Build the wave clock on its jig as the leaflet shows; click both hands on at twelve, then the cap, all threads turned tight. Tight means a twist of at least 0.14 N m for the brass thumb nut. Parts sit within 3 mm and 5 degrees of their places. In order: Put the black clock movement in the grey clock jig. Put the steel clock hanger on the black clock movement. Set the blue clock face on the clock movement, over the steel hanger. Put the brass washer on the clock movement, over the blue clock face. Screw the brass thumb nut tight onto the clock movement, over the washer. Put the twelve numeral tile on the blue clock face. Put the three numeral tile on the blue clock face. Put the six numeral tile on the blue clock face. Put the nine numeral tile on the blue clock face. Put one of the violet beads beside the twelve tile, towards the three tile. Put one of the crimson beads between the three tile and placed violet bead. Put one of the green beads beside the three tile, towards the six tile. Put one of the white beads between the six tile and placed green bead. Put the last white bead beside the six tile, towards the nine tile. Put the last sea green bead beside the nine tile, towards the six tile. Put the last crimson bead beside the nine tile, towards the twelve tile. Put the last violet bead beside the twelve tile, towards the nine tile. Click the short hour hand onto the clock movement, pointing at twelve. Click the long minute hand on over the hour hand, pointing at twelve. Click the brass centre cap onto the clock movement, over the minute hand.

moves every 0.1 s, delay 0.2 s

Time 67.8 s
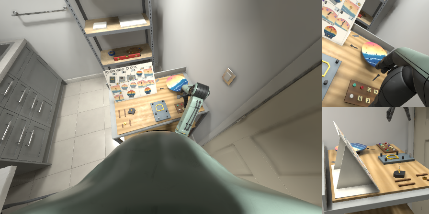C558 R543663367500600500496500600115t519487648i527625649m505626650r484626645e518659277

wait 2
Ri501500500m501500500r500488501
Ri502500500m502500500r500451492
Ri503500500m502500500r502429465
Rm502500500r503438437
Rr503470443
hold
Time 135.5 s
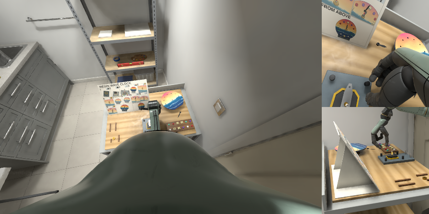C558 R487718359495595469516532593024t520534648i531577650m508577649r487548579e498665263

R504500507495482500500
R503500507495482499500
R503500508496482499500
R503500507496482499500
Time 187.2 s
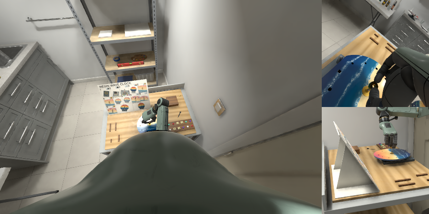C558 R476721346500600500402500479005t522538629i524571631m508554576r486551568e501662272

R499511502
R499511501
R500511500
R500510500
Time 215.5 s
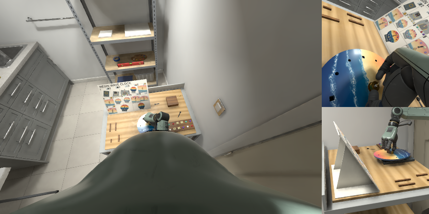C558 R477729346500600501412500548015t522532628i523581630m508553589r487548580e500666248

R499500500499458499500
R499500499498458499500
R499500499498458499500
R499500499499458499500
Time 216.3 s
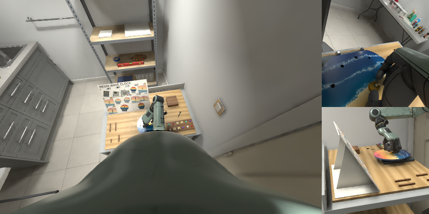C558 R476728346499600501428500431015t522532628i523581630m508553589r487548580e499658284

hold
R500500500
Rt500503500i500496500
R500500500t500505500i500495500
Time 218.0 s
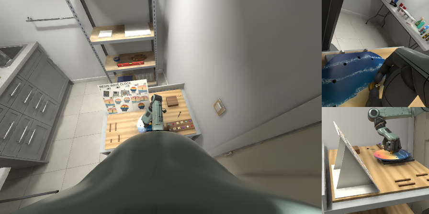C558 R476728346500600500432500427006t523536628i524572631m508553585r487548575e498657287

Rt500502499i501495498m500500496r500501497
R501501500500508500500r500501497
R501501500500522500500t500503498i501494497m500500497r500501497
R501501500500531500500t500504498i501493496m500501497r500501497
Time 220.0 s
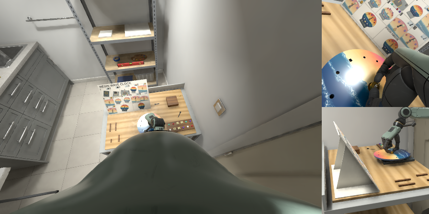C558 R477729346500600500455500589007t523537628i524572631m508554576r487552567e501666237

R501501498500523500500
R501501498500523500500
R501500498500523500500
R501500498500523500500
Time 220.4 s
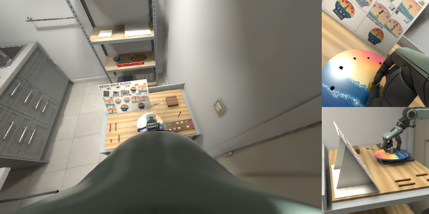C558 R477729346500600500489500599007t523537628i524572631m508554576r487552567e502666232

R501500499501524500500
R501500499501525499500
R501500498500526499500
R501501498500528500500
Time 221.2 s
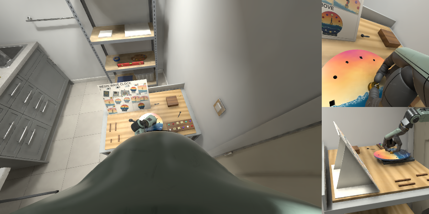C558 R478729345500600501565499576007t523537628i524572631m508554576r487552567e501666241

R500500498500529500500
R500500499500515500500i502491495
R500500499499504500500
hold
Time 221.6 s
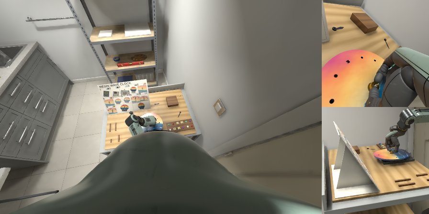C558 R478729345500600501592499540007t523537628i524572631m508554576r487552567e495666253

hold
Rt499503499i500494497
Rt500501500i500499500
Rt500499500i500501500
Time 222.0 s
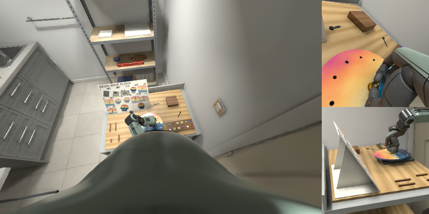C558 R477729345500600500592500538007t524537628i525572631m508554576r487552567e494666254

hold
Rt500498500i500501500
Rt500498500i500502500
Rt500496500i500504500
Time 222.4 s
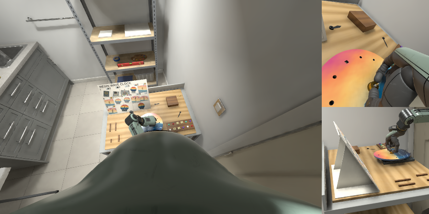C558 R478729345500600500592500539008t524536628i525573631m508554576r487552567e494666255

Rt500495500i499509499m500499505r500498504
Rt499497500i498507499m500500507r500499506
Rt499500500i498504499m500500507r500499506
Ri499500500m500500507r500499507
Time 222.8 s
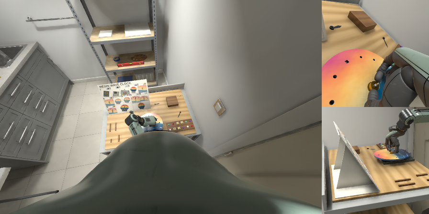C558 R478729345500600500592500539015t524531628i525579631m508553579r487550569e494666254

Rm500499506r500499506
R500500500500495500500m500499505r500498505
R501500501500479500500r500499503
R501500501500465500500
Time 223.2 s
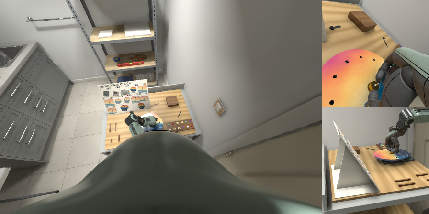C558 R477729345500600500592500540015t523532628i523581630m508553587r487549578e494666254

R501500500501462500500m500500501
R501499500501464500500
R500499501501467500500
R499500502501471501500
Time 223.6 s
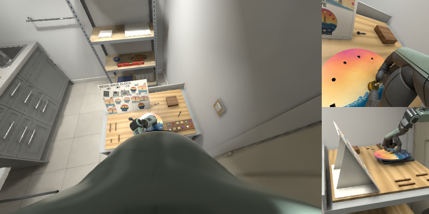C558 R478729345501600499562500579015t523532628i523581630m508552589r487548580e500666244

R500500502501473501500
R500500501500474500500
R500500500500476500500
R500499501501478501500
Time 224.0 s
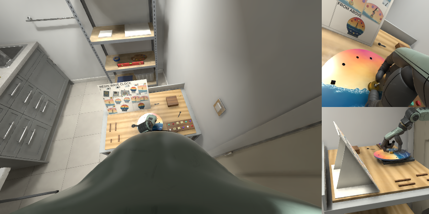C558 R478729345501600499521500598015t523532628i523581630m508552590r487548580e504666234

R500499501500478501500
R500500501500477500500
R500500501500477500500
R500500501500478500500
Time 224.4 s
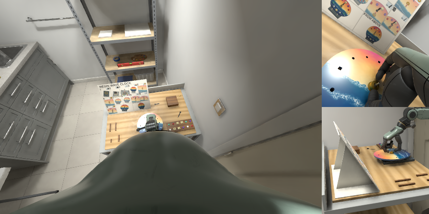C558 R478729346500600499486501599015t523532628i523581630m508552590r487548580e502666232

R499500501500477500500
R499500500500475500500
R500500500500474500500
R500500500500474500500
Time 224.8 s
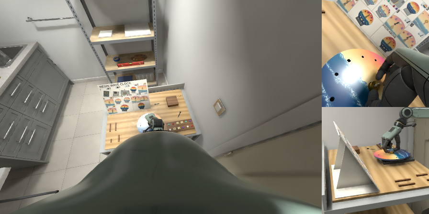C558 R477729346501600500452500588015t523532628i523581630m508552590r487548580e501666235

R500501500499470500500
R499501500499467500500
R499500501499463500500
R499500501499460500500
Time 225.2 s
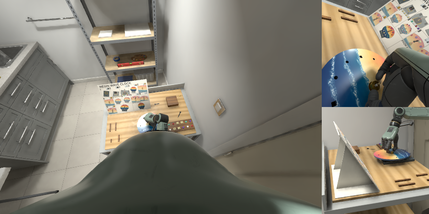C558 R477729346500600501419500558015t523532628i523581630m508552590r487548580e500666245

R499500500499459500500
R499500499499458499500
R499500499499458499500
R499500499499458499500
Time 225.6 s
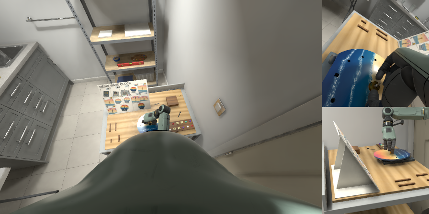C558 R476729346500600501400500501015t523532628i523581630m508552590r487548580e501665262

R499500499499458499500
R499501499498459499500
R500500500498471499500
R500499500499488499500
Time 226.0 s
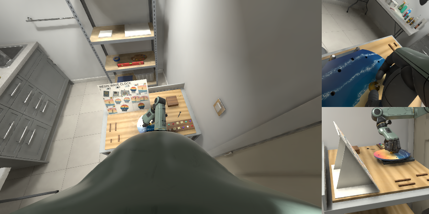C558 R476729346499600501420500440015t523532628i523581630m508552590r487548580e500659281

R500500499
hold
hold
hold
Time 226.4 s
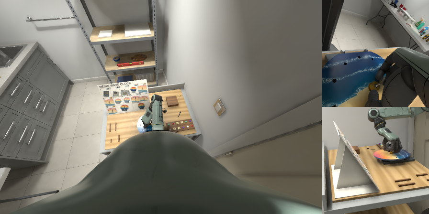C558 R476729346500600500432500426015t523532628i523581630m508552590r487548580e498657287

Rt499502500i500498500
Rt500504500i501495500
hold
Rt500503500i500495500
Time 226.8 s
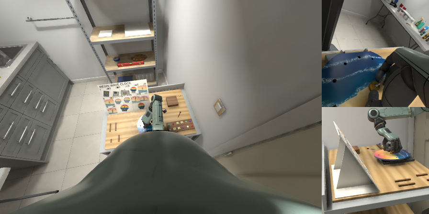C558 R476729345500600500432500427014t522533628i523580630m508552590r487548580e498657287

Rt500502500i500495500
Ri500495500
Ri501495500
Rt500499500i500499499
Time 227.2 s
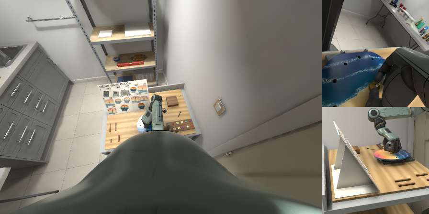C558 R476729346500600500432500427007t522537628i524574631m508552590r487548580e498657287

Rt500502499i500497498m500500498r500500498
Rt501505498i501495497m500499496r500500496
hold
Rt500505498m500500496r500500496
Rt500506498i501494498m500500496r500500497
R500500500m500500496r500500497
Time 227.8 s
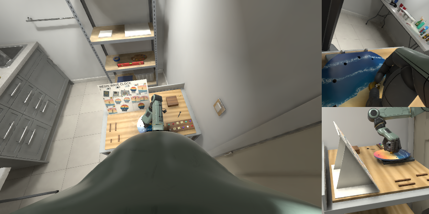C558 R476729346500600500432500427005t523537628i524572630m508552586r487548576e498657287

R500500500500504500500t501507497i501493497m500500496r500501497
R500500501500517500500
R501500501500528500500t501508497i501492497m500500496r500501497
R501500501501532500500
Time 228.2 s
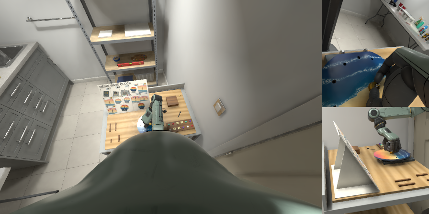C558 R476729346500600500430500428005t522537628i524571630m508552582r487549573e498657287

R501501501501533500500m500501497r500501497
R501501501500533500500
R502501501500534501500
R502501500501534500500m500501499r500502499
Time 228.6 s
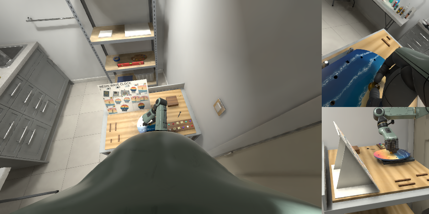C558 R476729346501600500406501467005t522537629i524571631m508552578r487550570e501661276

R502501500501533500500
R502501500501533500500
R502501500501533500500
R502500500501533500500
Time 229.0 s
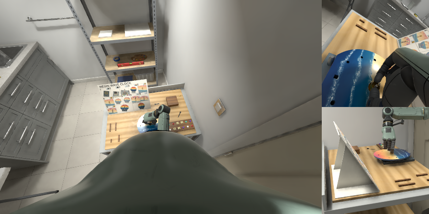C558 R476729346500600499402500518006t522537629i524571631m508554576r487552568e501665261

R502500500501532500500
R502501500501531500500
R502500500501530500500
R502500500500528500500
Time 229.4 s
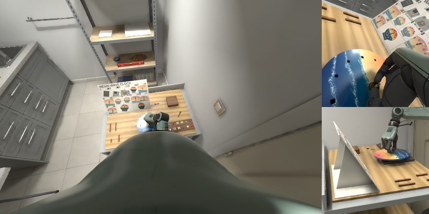C558 R477729346500600500422500563006t522538629i524571631m508554576r487552568e500666245

R502500499500526500500
R501500499501524499500
R501500499501523499500
R501501499500523500500
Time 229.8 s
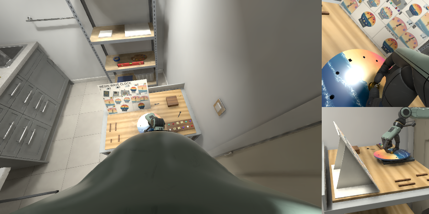C558 R477729346500600499456501590006t522538629i524572631m508554576r487552568e501666236

R501501499500522500500
R501500499500522500500
R501500499500523500500
R501500499500523500500
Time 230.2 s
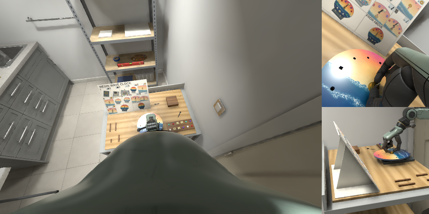C558 R477729346500600500490500600006t522538629i524571631m508554576r487552568e503666232

R501500499501524500500
R501500499500525499500
R501500498500528500500
R500501498500530500500
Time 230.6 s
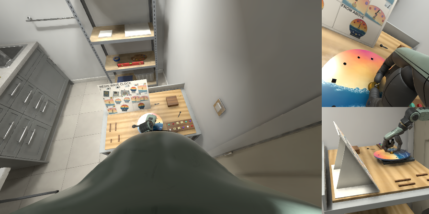C558 R478729346500600500526500596006t522537629i524571631m508554576r487552568e504666234

R500501498499531500500
R500501499499532500500
R500501499500533500500
R499501498500532500500
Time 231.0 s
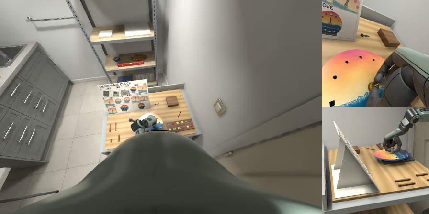C558 R478729345500600500566500575006t523538629i524571631m508554576r487552568e500666243

R500500499499521500500
hold
hold
R500500499500500500500t501507497i501494497
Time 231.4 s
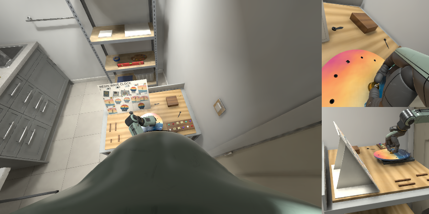C558 R478729345501600500592499540006t523537629i524571631m508554576r487552568e494666254

Rt500503499i500497499
Rt499500500i500501500
Rt500499500
Ri500501500
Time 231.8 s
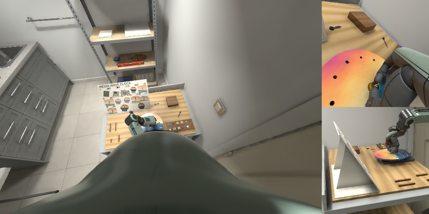C558 R478729345501600500592499539006t523537629i524571631m508554576r487552568e494666255

Rt500498500i500501500
Rt500497500i500503500
Rt500494500i499508500m500499503r500499502
Ri499508499m500499507r500497507
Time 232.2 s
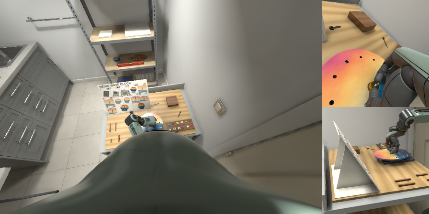C558 R478729345501600500592499539007t523536629i524573631m508554576r487552568e494666255

Rt500498500m500498509r500497508
R500500500i500502500m500499508r500498508
Rm500500506r500499505
R500500500500499500500m500501504r500500504
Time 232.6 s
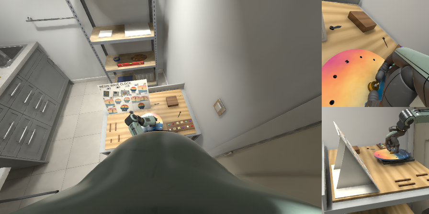C558 R478729345501600500592499539016t522531629i523581630m508552582r487549573e494666254

R500500501500485500500r500500502
R501500501500469500500
R501500500500463501500m500500501
R501499500500463501500
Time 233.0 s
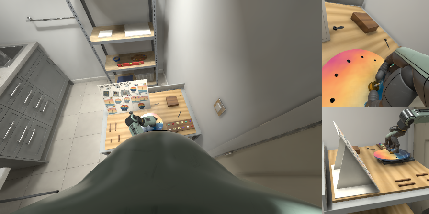C558 R478729345501600500588500548016t522532629i523581631m508552589r487549579e495666252

R500499501501466500500
R500500502501470500500
R500500502501472500500
R500500501501473501500
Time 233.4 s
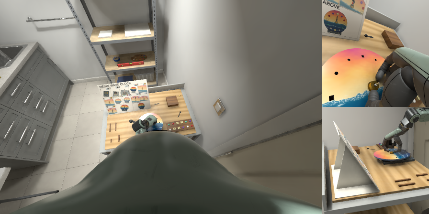C558 R477729345501600499550501587016t522532629i523581631m508552590r487549579e502666240

R500499500501475501500
R500500500500477500500
R500500501500478500500
R500500501500478501500
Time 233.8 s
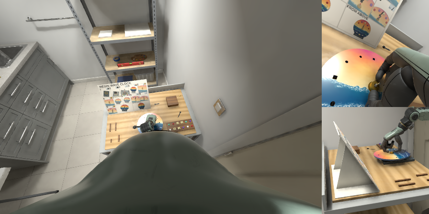C558 R478729346501600500511500599016t522532629i523581631m508552590r487549579e503666233

R500500501500478501500
R500499501501478500500
R500499501500477500500
R499500500500476500500
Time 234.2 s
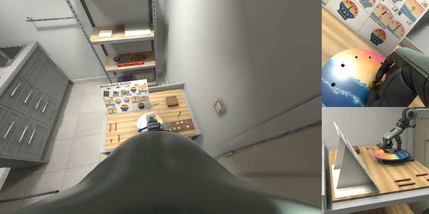C558 R478729346500600499476501597016t522532629i523581631m508552590r487549579e502666233

R499501500500475500500
R500500501500474500500
R500500501499471500500
R499500501499468500500
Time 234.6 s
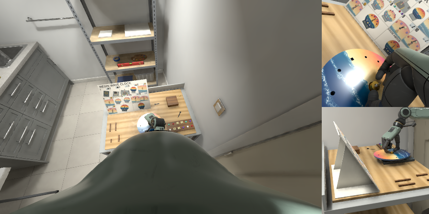C558 R477729346500600501443500582016t522532629i523581631m508552590r487549579e500666238

R499500500499465500500
R499501500499461499500
R499501500499459499500
R499500500499458500500
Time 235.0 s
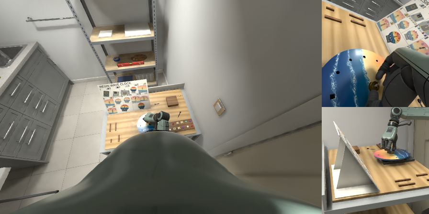C558 R477729346500600500411500545016t522532629i523581631m508552590r487549579e501666251

R499500499499458500500
R499500499499458499500
R499500499499458499500
R499500499498458499500
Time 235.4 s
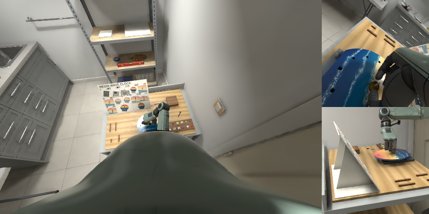C558 R476729346500600501401500483016t522532629i523581631m508552590r487549579e501663270

R500500499498465499500
R500499499499481499500
hold
hold
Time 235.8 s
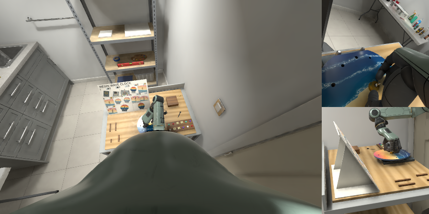C558 R476729346499600500425500434016t522532629i523581631m508552590r487549579e498657286

hold
Rt500503500i500497500
Rt500505500i500495500
Ri501495500
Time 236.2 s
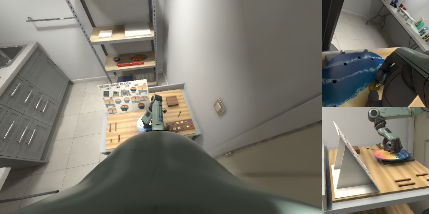C558 R476729346500600500432500426016t522532629i523581631m508552590r487549579e498657288

Ri501495500
Rt499500500i501495500
Rt500496500i500495500
Ri500495500
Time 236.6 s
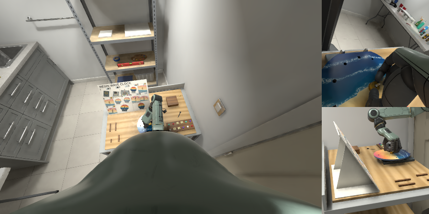C558 R476729346500600500432500427009t522536629i524576631m508552590r487549579e498657287

Rt500500499i500499499
Rt500505499i500497498m500500499r500500499
Rt501508498i501495497m500499496r500500496
hold
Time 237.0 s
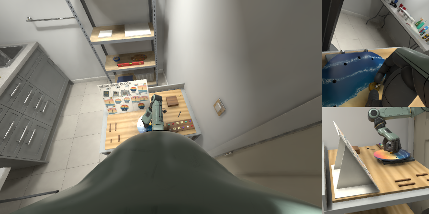C558 R476729345500600500432500427009t522533629i524571631m508552590r487549579e498657287

Rm500500496r500500496
Rt500506498i501493497m500500496r500500497
Rm500500496r500500497
R500501500m500500496r500501497
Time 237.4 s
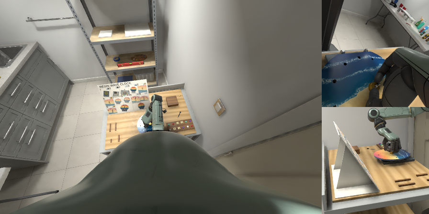C558 R476729346500600500432500427006t522536628i524572631m508552586r487549575e498657287

Rt501507497i502492496m500500496r500501497
R500501500500505500500m500500496r500501497
R500501501500518500500m500500496r500501497
R501501501500529500500i501492496m500501497r500501497
